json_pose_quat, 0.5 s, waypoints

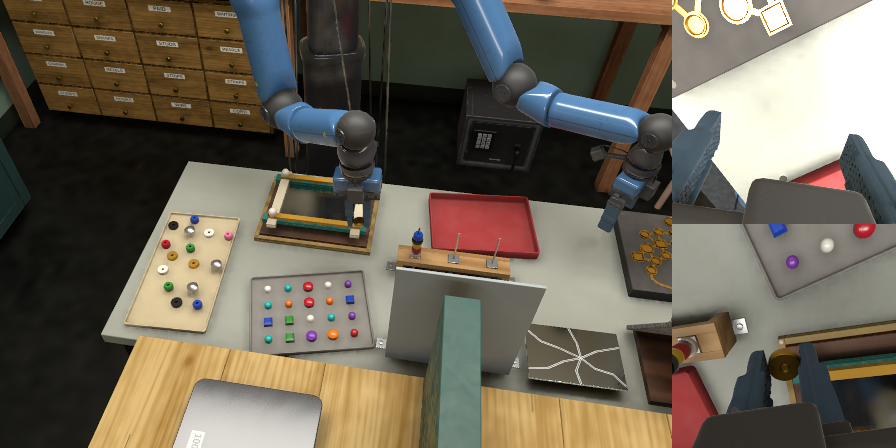R 486 -42 155, 11 4 -99, -32 -94 -7, 25. L 548 529 137, 0 0 -100, 57 -82 0, 94. Base. Camera 1338 -244 1078, -67 12 -73, 17 99 0
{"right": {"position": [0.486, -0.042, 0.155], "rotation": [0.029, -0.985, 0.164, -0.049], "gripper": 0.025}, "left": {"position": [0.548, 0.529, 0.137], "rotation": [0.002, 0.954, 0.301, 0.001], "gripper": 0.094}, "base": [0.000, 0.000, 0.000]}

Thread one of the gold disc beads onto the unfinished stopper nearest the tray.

{"right": {"position": [0.519, 0.067, 0.162], "rotation": [0.004, -0.986, 0.166, -0.001], "gripper": 0.016}}
